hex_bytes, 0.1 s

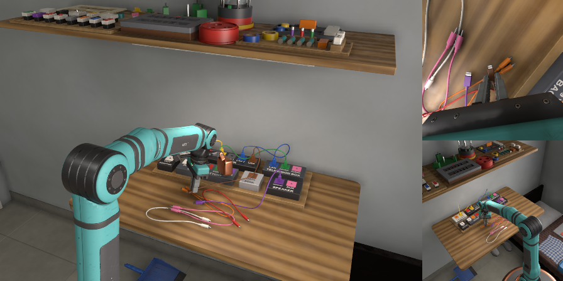R -62 833 1140, -16 99 -7, -40 0 92, 12. Base. Camera 864, 0 48 88, 100 -1 0

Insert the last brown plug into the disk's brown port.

8087FF7D1800800800FFF800800800
